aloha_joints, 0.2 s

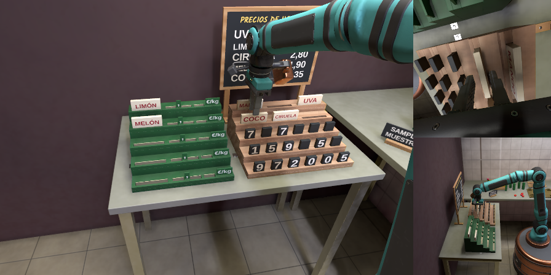R joints -29 7 102 0 71 94, 634 315 103, 0 1 -100, 91 42 0, 26. Camera -169 280 526, 80 20 -57, 25 -97 2
[-0.503, 0.120, 1.777, 0.004, 1.238, 1.637, 0.24]

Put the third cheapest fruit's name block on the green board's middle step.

[-0.501, 0.130, 1.810, -0.003, 1.193, 1.637, 0.24]
